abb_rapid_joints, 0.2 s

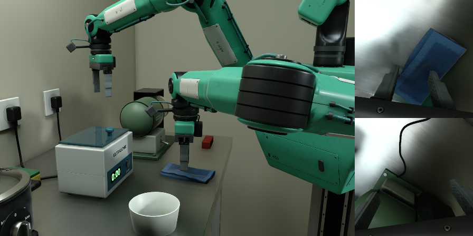R joints 140 -11 118 98 42 74 113, 491 -518 204, 0 0 -100, 0 -100 0, 110. L joints 102 -5 -92 101 -80 85 -110, 386 -167 46, 1 0 -100, -58 -82 0, 46. Torso joints 544. Camera 820 517 351, -50 -84 -22, -86 51 1
T_ROB_R: MoveAbsJ [139.8,-11.0,117.9,97.6,41.7,74.3,113.1], vmax, fine, tool0;
T_ROB_R: g_MoveTo 110.0;
T_ROB_L: MoveAbsJ [101.6,-4.9,-91.7,101.1,-79.7,85.3,-109.8], vmax, fine, tool0;
T_ROB_L: g_MoveTo 45.6;
Set_torso [544.2];

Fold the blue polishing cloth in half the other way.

T_ROB_L: MoveAbsJ [102.9,-5.3,-91.7,101.1,-78.4,84.7,-92.6], vmax, fine, tool0;
